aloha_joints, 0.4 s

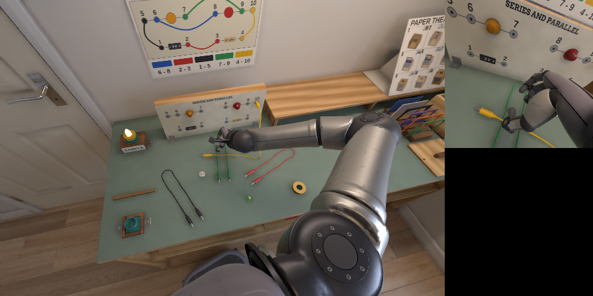R joints 87 71 60 114 22 40 -55, 505 -222 80, 24 42 -87, 84 -54 -2, 21, tips 13 16 91, 14 62 92, 5 37 62, -9 34 55. Torso joints 826. Base. Head -28 56. Camera 113 -36 687, 49 -26 -83, -47 -88 0
[1.519, 1.246, 1.053, 1.991, 0.384, 0.695, -0.953, 0.26, 0.013, 0.016, 0.091, 0.014, 0.062, 0.092, 0.005, 0.037, 0.062, -0.009, 0.034, 0.055, 0.826, 0.000, 0.000, 0.000, -0.494, 0.976]

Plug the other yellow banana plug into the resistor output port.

[1.341, 1.143, 1.068, 1.849, 0.102, 0.550, -0.785, 0.26, 0.014, 0.017, 0.091, 0.014, 0.063, 0.092, 0.005, 0.037, 0.062, -0.008, 0.034, 0.055, 0.826, 0.000, 0.000, 0.000, -0.493, 0.976]
